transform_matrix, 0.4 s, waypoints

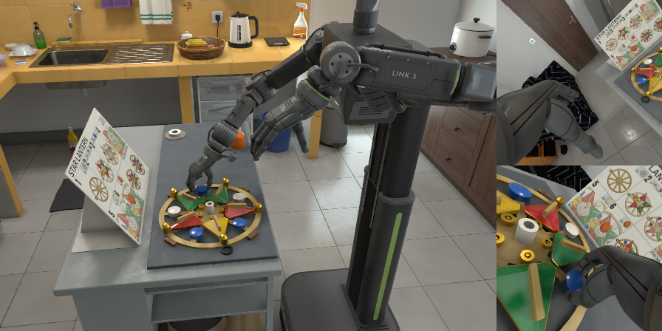R 533 -16 39, 0 0 -100, 94 33 0, 31, tips 13 17 104, 21 61 105, 5 61 105, -9 36 47, -18 36 43. L 358 432 426, 0 0 -100, -100 0 0, 81, tips 13 10 103, 18 -89 104, 3 -90 105, -11 -90 102, -24 -88 86. Base. Camera 496 1140 830, -9 -85 -52, -99 11 0
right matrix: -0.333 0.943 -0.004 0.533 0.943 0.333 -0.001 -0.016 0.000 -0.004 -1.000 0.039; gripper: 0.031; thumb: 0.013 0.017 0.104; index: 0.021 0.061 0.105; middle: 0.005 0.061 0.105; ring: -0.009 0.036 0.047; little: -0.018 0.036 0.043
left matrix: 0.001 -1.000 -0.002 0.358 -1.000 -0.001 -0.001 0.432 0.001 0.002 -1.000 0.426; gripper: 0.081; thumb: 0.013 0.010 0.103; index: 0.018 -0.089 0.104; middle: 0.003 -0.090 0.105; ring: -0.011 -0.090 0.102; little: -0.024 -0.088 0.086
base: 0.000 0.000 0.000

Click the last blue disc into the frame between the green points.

right matrix: -0.333 0.943 -0.004 0.533 0.943 0.333 -0.001 -0.016 0.000 -0.004 -1.000 0.033; gripper: 0.015; thumb: 0.018 0.056 0.086; index: 0.018 0.038 0.098; middle: 0.004 0.041 0.097; ring: -0.008 0.035 0.047; little: -0.018 0.035 0.043
